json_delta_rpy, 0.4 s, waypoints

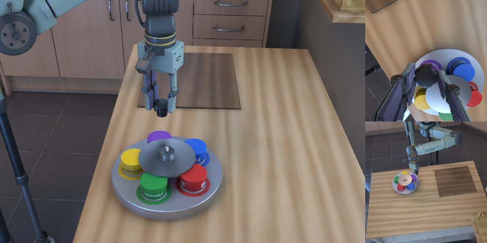R 573 -234 136, 0 0 -100, 81 -59 0, 36. Camera 478 -1016 659, 15 79 -59, 98 -17 1

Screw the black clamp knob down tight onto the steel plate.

{"arm": {"position": {"x": -5.6, "y": -90.4, "z": 15.0}, "rotation": {"roll": -0.5, "pitch": -0.2, "yaw": 8.9}, "grip": 0.23}}
